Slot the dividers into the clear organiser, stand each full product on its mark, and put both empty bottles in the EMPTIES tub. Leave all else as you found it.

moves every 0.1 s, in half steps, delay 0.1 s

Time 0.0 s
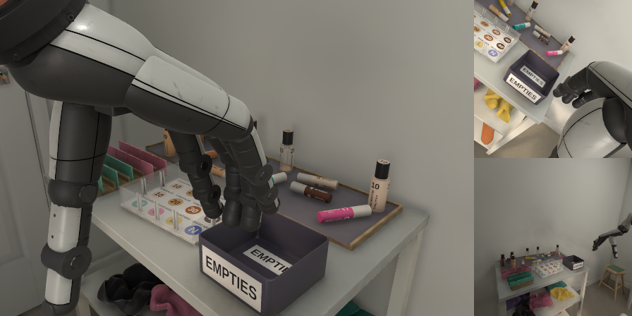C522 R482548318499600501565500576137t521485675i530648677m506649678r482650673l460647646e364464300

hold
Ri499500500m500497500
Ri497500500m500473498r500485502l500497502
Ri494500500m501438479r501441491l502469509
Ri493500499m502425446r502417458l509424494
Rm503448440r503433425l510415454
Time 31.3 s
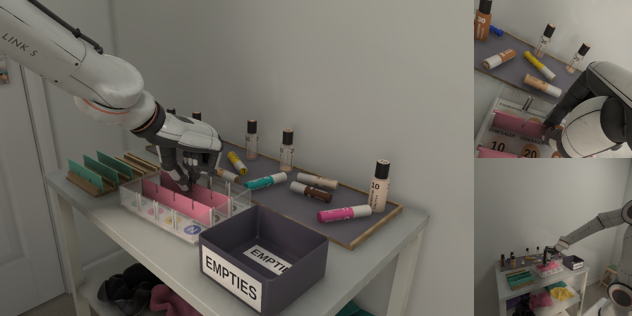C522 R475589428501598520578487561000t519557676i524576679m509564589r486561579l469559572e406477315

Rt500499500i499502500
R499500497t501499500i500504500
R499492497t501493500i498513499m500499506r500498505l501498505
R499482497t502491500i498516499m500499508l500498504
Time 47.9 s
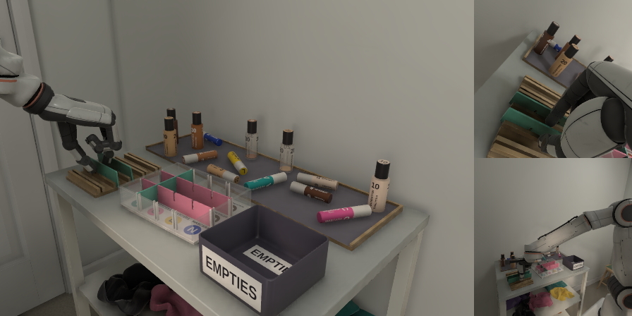C522 R420589453510599510575486565003t521549677i523584678m509562605r486558593l469555585e402479331

Rt500506500i500496500
hold
Rt500506499i500495500
Rt500506499i500495500
Rt500505500i501495500
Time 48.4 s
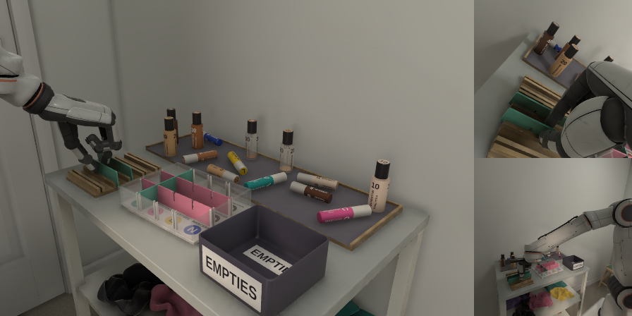C522 R420589453510599510575486565000t521555676i523580678m509562605r486558593l469555585e402479331

Rt500501500i501495500
Rt501511496i502487495m500500499r500500499l501500498
Rt503526489i505473488m500500496r500500496l501501496
Rt505538482i507465481m500500495r500500496
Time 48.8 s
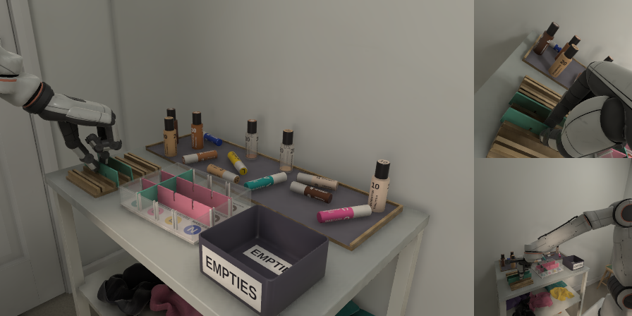C522 R420589453510599510575486565000t521557676i523576678m509562604r486558593l470555584e402479331

Rm500500495r500500496l501501496
Rt505537482i507464481m500500496r500500496l501501496
Rm500500496r500501496
Rt505536483m500500496r500501496l500501497
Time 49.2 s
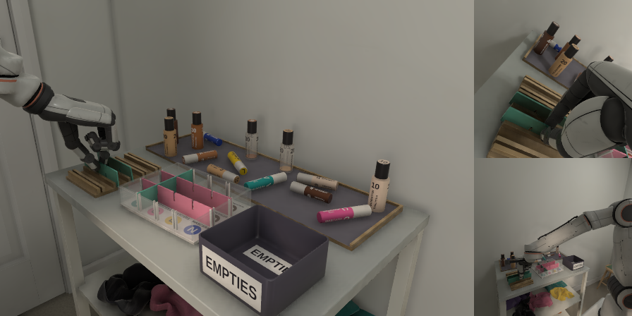C522 R420589452510599510575486565000t521559676i524575678m509562598r486558587l470557578e402479331

Rm500500496r500501496l500501497
Rm500500496r499501496l500501497
R501494498m500500496r499501496l500501497
R501486498m500501496
